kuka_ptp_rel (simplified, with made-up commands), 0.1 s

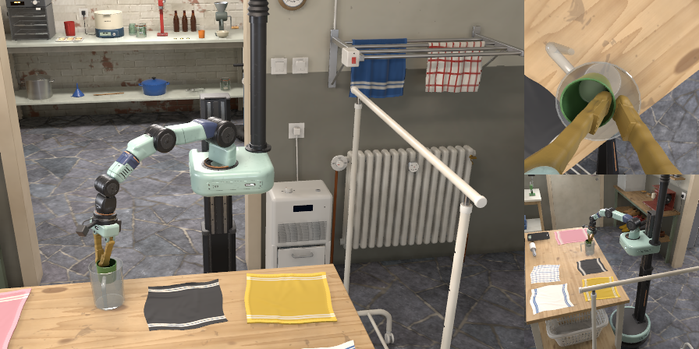R joints 55 74 52 0 44 0, 310 -359 135, 9 -14 -99, -82 -57 0, 4. Torso joints 909. Camera 1840 -130 1019, -91 14 -39, 15 99 0

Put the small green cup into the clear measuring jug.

PTP_REL {A1 -0.01, A2 2.44, A3 -2.45, A4 0.18, A5 0.16, A6 -0.40}
GRIP(0.2)
